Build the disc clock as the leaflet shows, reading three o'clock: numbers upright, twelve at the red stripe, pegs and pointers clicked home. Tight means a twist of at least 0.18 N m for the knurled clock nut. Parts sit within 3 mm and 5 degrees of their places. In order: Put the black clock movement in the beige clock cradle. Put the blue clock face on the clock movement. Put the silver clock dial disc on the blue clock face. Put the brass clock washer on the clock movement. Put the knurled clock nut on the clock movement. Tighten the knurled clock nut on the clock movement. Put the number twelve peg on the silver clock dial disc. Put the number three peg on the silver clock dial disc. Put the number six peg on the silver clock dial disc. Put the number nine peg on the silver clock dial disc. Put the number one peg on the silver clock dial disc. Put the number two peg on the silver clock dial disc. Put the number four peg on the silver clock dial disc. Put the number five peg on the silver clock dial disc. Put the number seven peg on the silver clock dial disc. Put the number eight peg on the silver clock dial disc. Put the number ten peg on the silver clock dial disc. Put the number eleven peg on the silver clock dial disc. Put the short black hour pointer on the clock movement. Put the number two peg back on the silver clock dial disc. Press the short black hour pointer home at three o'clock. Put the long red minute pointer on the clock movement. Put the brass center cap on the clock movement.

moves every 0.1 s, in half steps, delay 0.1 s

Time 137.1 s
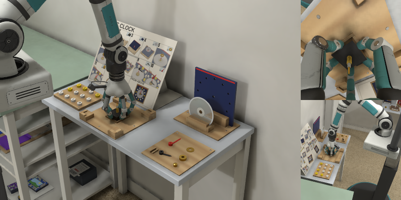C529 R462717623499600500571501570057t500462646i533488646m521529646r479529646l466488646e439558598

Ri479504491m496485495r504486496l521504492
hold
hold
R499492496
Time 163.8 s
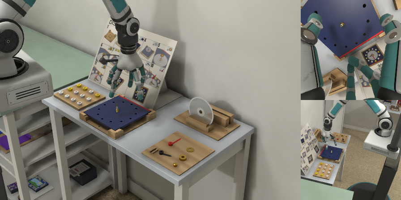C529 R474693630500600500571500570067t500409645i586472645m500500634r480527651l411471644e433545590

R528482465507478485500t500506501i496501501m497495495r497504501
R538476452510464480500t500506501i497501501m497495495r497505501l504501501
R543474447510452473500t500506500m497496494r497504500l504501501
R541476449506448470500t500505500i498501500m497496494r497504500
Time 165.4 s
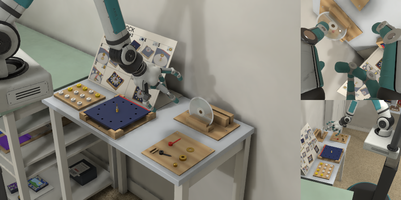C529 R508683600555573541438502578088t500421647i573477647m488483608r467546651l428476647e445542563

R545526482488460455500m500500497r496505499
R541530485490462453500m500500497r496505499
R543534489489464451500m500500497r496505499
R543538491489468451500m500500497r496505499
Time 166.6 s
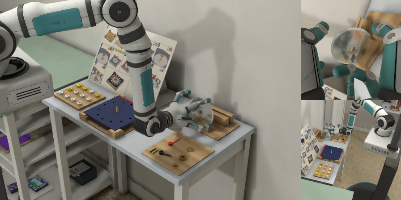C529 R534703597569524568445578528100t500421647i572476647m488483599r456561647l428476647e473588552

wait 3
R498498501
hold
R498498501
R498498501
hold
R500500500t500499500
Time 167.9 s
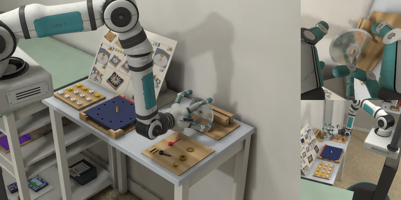C529 R538705600570517569449580532101t500420647i572476647m488483599r456561647l428476647e474595554

R517512519511500490500
R514508514508500493500
hold
hold
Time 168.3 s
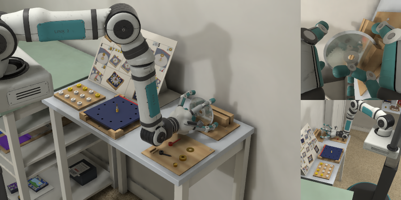C529 R541707604571509570453580537101t500420647i572476647m488483599r456561647l428476647e474602556

hold
hold
Ri495502501r503496501l505502501
hold
R498498501r503496501
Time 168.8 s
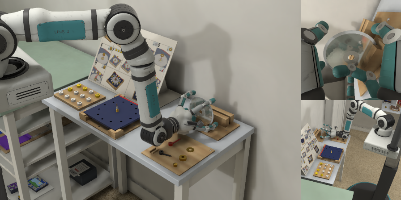C529 R541707604571509570453580537099t500420647i569478647m488483599r458558648l431477647e474602556

Ri495501501r503496501l505502501
Ri495501501r503496501l505502501
Rr503496501
Ri495502500r503496500l505501500
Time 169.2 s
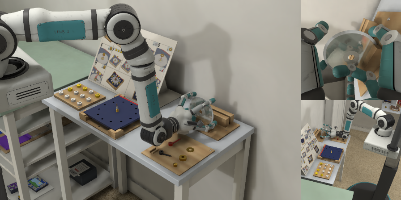C529 R541707604571509570453580537095t500420647i564479648m488483599r461554649l436479648e474602557

Ri495502500r503496500l505501500
Rr503496500l505501500
Ri496502500r503496500l505502500
Ri496502500l505502500
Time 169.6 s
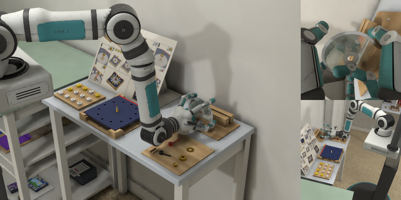C529 R541707604571509570453580537094t500420647i562480648m488483599r462552648l442481648e474602557

Rl504502500
R499496498i496502500l505502500
R499484498
R497468499
R495448498
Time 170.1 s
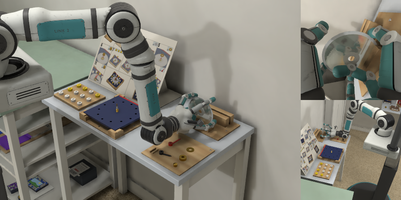C529 R541704604571509570453580537093t500420647i562480648m488483599r462552648l445482648e474599557

R490436495498500501500
R473430488493504509500
R451428481486508520500
R433436484478508529500l501500499
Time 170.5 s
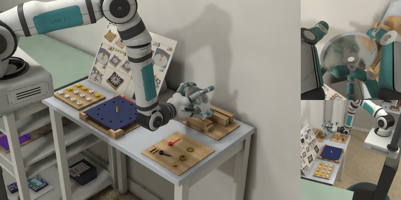C529 R537692602572515568450579535093t500420647i562480648m488483599r462551648l447483648e472586556

R422446489473508533500
R411462502468506535500
R402478518464504536500l502500499
R400494529462500537500
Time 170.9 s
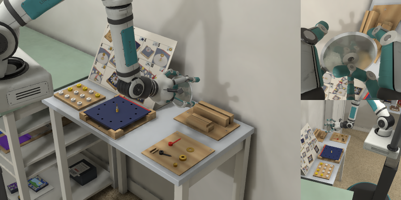C529 R516682601566550556431570520093t500420647i562480648m488483599r462551648l448483647e455551561

R400504535462496537500
R401508539462496537500
R402510541462496537500
R404512540465494538500
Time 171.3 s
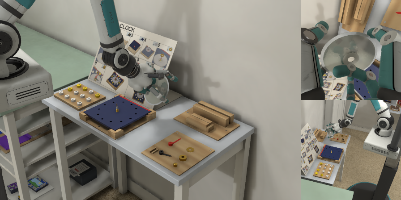C529 R494685609548579538414552501093t500420647i562480648m488483599r462551648l449483647e438538571

R406512540467494537500
R406512540468494537500
R406512540470494536500
R413526537470494534500
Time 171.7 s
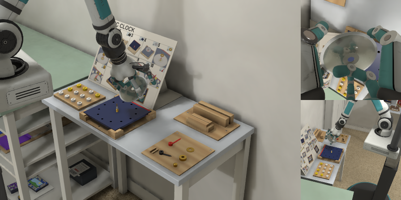C529 R473688617523596519404525488093t500420647i562480648m488483599r462551648l449483647e428535579

R423548536472496533500
R447558525478498529500
R478554510485502522500
R496536499492504513500
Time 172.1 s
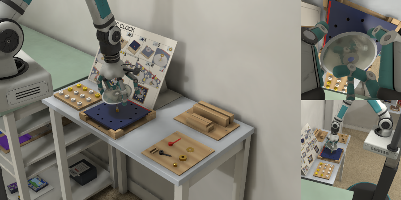C529 R461700622502600501401502484093t500420647i562480648m488483599r462551648l449483647e431544591

R501514497
hold
R499498498
hold
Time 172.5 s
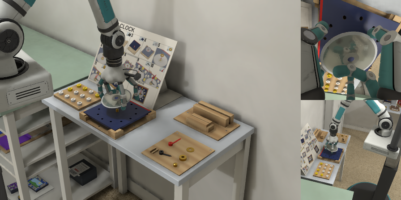C529 R461702622500600500401500485093t500420647i562480648m488483599r462551648l449483647e432546592

hold
hold
R501498496
R502498495
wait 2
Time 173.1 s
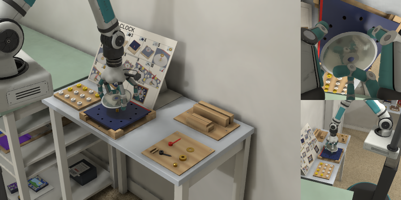C529 R461702622500600500401500485093t500420647i562480648m488483599r462551648l449483647e432546592

R499500498
R501516502
R504532505
R503536503
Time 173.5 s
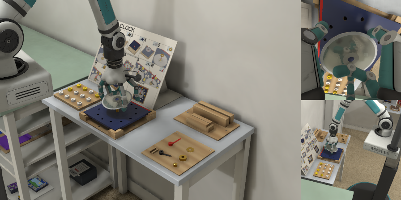C529 R462705623500600500401500485093t500420647i562480648m488483599r462551648l449483647e434549594

R502530499
R499524496
R499518496
R499510498
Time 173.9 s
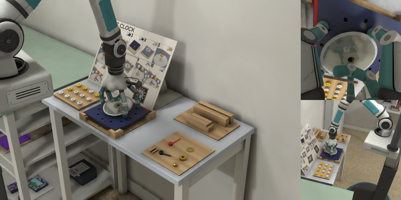C529 R462711623500600500401500485093t500420647i562480648m488483599r462551648l449483647e437554596

hold
Rl501501500
Ri497501500r502498500
Ri505498500r497504500l495499500
hold
Rl496498500
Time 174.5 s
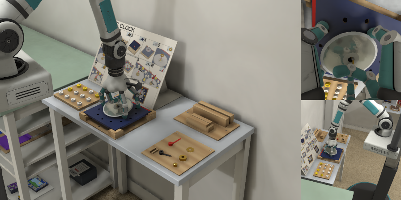C529 R462712623500600500401500485094t500420647i564479648m488483599r462552648l447483647e437554596

Ri505499499r497504500l496498500
Ri505499499l496498500
Rr497504499l495498500
Ri502499500r497504499l495499500
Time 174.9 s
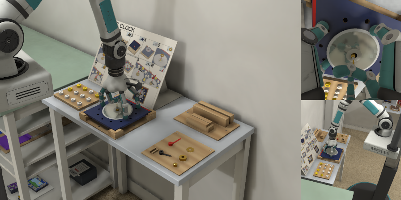C529 R462712623500600500401500485097t500420647i569478647m488483599r459556648l442481647e437554596

Rr497504499l495499500
Ri501499500l495499500
Ri502499500r498503500l495498500
Ri503499500r498503500l495498500
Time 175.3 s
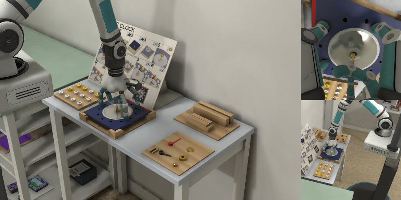C529 R462712623500600500401500485100t500420647i571477647m488483599r456560647l436479647e437554596

Rl496499500
Rl496499500
R499496498r500501499l497499500
R499488498l497499500
R498484501l497499500
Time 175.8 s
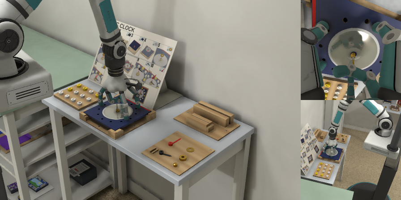C529 R462712623500600500401500485102t500420647i573476647m488483599r455562647l431477647e436553596

R485488518506500504500l497499500
R472496533513500506500
R479504524l498499500
R492508507
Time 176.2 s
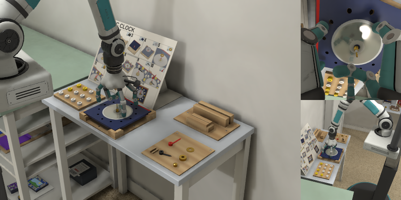C529 R458710628498600506401498485102t500420647i573476647m488483599r455563647l428476647e435553597

hold
hold
R499500498i501500499
R498500501
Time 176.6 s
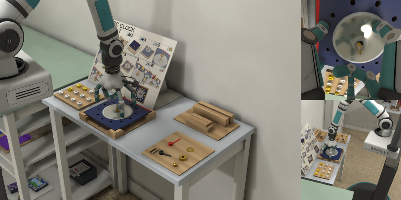C529 R458711628498600505401499485102t500420647i574476647m488483599r455563647l427476647e435553597

R499500503
R499500503
Ri499500501
R499498498i497500501
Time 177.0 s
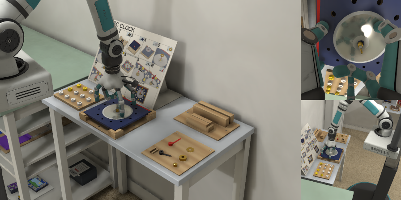C529 R458711629498600505401498485102t500420647i576476646m488483599r455563647l427476647e434553598

R499490498i498500501
R499478498
R497456499495500498500
R498442501490500495500
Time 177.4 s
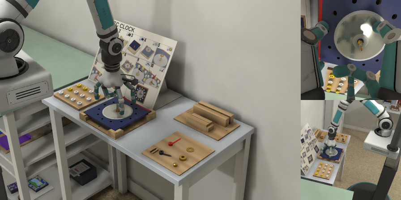C529 R458706629498600504401499485102t500420647i574476647m488483599r455563647l427476647e432550596

R499458498490500495500
hold
hold
hold
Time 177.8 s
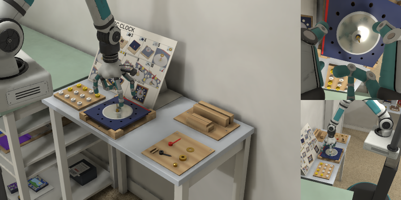C529 R458701629500600500401500485102t500420647i574476647m488483599r455563647l427476647e429547595

Ri500499500m500500501l499500500
Rt500499500i506498499m504506516r499502500l493498499
Rt500494501i517494496m521529543r496505501l480494495
R499498498i530491489m546564550l474492491
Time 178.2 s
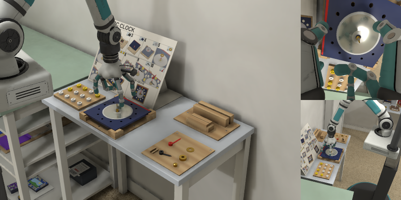C529 R458701629500600500401500485101t500418647i581473646m493490617r453565647l419474646e429547595

Rt500493500i529491486m557578532r496505501l471491486
Rt500495499m543559509r496505499l478493486
Ri510497492r497504499
Rt500499500i506498495m512516494
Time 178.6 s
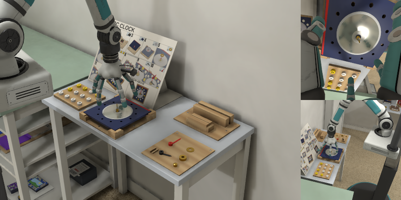C529 R458701629500600500401500485155t500411647i609464632m546563650r448572647l389464631e429547595

Rt500499500
Rl498499498
R502498495t500505500m500501499r501498500
R516496484500504500500t500510500m497496500r503495500
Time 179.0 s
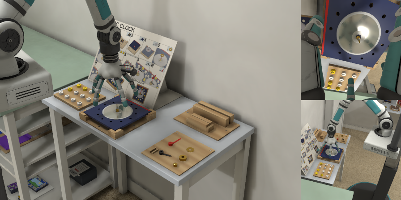C529 R458701629500600500401500485158t500411647i613463629m552572647r448572647l388464630e429547595

R530494470500512500500t500512500m495493500r505493500
R542496457502518499500t500510500m494492500r506492500
R552498450502524499500t500507500m494492500r506492500
R557500446500528500500t500505500m494492500r506492500
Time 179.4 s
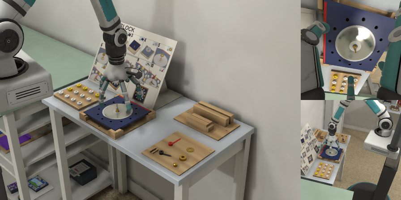C529 R467701621500600500400500498137t500425647i613463629m545562647r455562647l387463629e434546590

R555500446500530500500t500504500m494491500r507491500
R555500446500534500500t500505500m494491500r507491500
R555500446500536500500t500506500m494491500r507491500
R555500446500536500500t500507500m493491500r507491500
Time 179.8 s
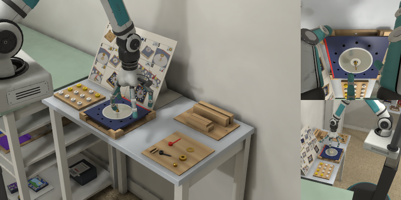C529 R479701610500600500403500523115t500431647i613463629m538552647r463552647l387463629e441547583

R555500446500538500500t500507500m493491500r507491500
R557500446499540498500t500508500m493491500r507490500
R556500448499540498500t500508500m493491500r507490500
R555500446500540500500t500508499m493491498r507490497
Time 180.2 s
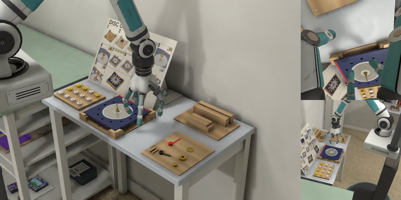C529 R492702599500600500414500551091t500441647i613463629m530541647r471540647l387463629e448549576

R555500446500538500500t500508499m493491494r507490493
R555500446500538500500t500509500m493491491r507491490
R553502447498538501500t500510500m494491489r506491489
R556500448497534499500t500511496m494492491r506492492
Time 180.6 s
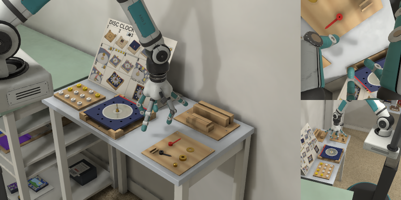C529 R504702587499600500432499574063t500452647i613463629m521529638r480528637l387463629e454553569

R556500448499532498500t500511492m498496495r502497496
R554500449500530500500t500511489m498497498r502497499
R556500448500526500500t500510490m498497499r502498500
R555502446499522498500t500510494
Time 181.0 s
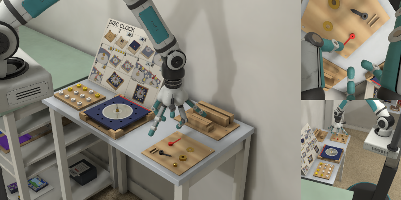C529 R516702576499600500450499587045t500466635i613463629m518524633r483523633l387463629e459557562

R553506447499518498500t500502501i499500501m498498499r501498499l501500500
R549520453t500496503i500501500m499499500r500499500l500500499
R541534460t500498499
R525544476t500503497
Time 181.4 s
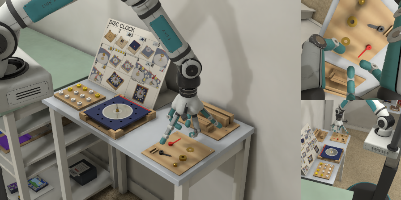C529 R527707566500600500458500591042t500467635i611464631m516522632r484522633l391464632e464565556

R511544490t500505497i502499498
R501528497
Rt500502500i504498496l498499498
Rt500501500i502499498
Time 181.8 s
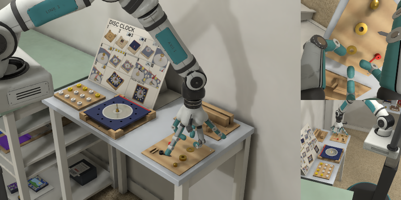C529 R529714565500600500457500590039t500472633i612464630m516522633r484522633l391465633e467570556

R498498501500502500500
R498498501
Rl496499496
hold
Rl497499498
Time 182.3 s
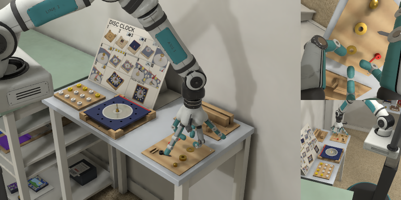C529 R529713565500600500458500591038t500473633i613463629m516522633r484522633l392465633e467570556

hold
R496498501l496499496
hold
hold
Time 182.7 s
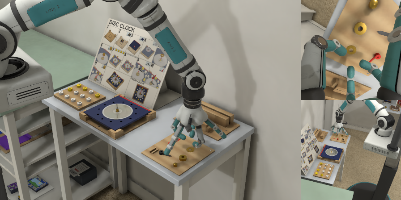C529 R529713565500600500458500591038t500473633i613463629m516522633r484522633l388464630e467570556

hold
R497512499
R497528499
R497536499
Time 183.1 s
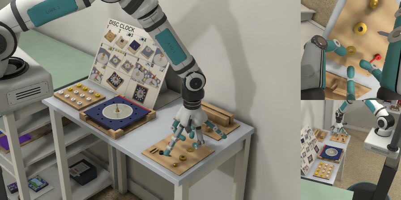C529 R529717565500600500458500591038t500473633i613463629m516522633r484522633l387463629e468572556

R498534501
R498526501
R497516499
R497506499
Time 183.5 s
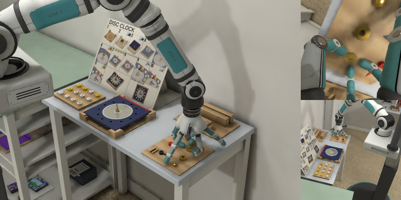C529 R529723565500600500458500591038t500473633i613463629m516522633r484522633l387463629e470577556

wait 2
Rt500503500m498497500r502497500
Rt500505500m497496500r503496500
hold
Rt500504500m497496500r503496500
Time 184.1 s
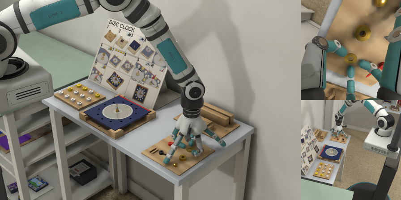C529 R529723565500600500458500591031t500476632i613463629m514519632r486519632l387463629e470577556

Rt500504500m497496500r503496500
Rt500504500
Rt500501499i499500500m499499499r501499499l501500501
Rt500503498i497501502m498497498r502497498l504501504
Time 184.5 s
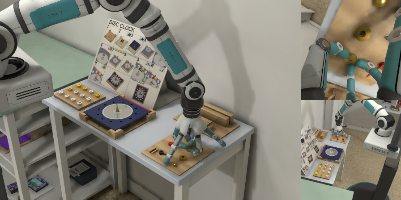C529 R529723565500600500458500591022t500481632i613463629m511515632r489515632l387463629e470577556

Rt500506497i494502505m497495497r504495497l506502505
Rt500506497i494502505l506502505
Ri494502505l506502505
Ri494502505m496495496l506502505
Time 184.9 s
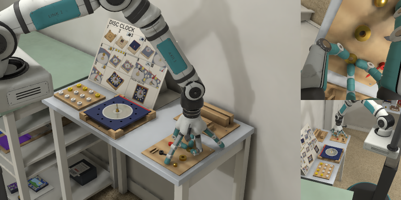C529 R529723565500600500458500591021t500481632i608465633m511515632r489515632l393465634e470577556

Ri494502505l506502505
Ri494502505l506502504
Rl506502504
Ri505499496l494498495
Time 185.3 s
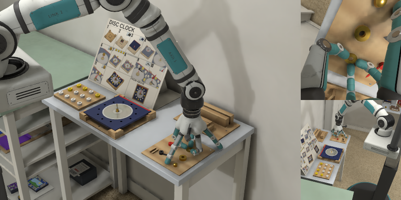C529 R528723565500600500458500591021t500481632i607465635m511515632r489515632l398467638e470577557

Ri504499496m497495497l494498495
Ri502499498
Ri502499498r503497498l495499496
Rr503497497l498500499
